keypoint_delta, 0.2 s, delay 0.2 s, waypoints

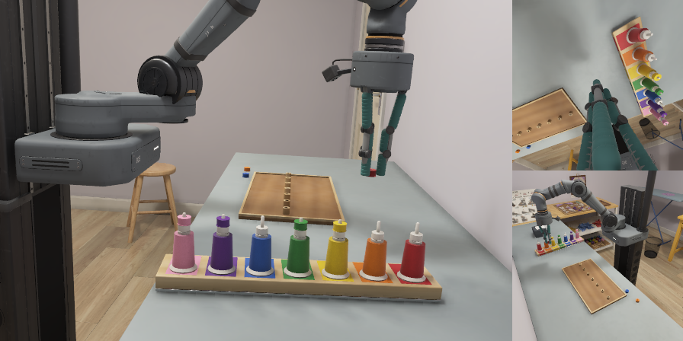R 212 172 833, -1 100 0, 26 0 -97, 18. Base. Camera 335, 1 22 98, 100 -5 0

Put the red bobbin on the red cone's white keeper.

R524500402500500491507500505 B500501500
